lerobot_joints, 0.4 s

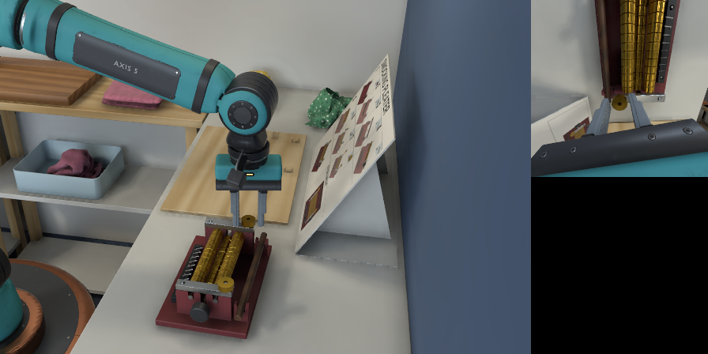R joints -9 4 102 0 73 -102, 683 97 91, 0 0 -100, -93 -36 0, 33. Camera 984 -684 688, -28 81 -52, 94 34 2
{"j1.pos": -8.9, "j2.pos": 4.1, "j3.pos": 102.4, "j4.pos": 0.0, "j5.pos": 73.1, "j6.pos": -102.2, "grip.pos": 30}

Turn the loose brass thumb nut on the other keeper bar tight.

{"j1.pos": -8.8, "j2.pos": 4.2, "j3.pos": 102.3, "j4.pos": 0.3, "j5.pos": 73.2, "j6.pos": -158.6, "grip.pos": 30}
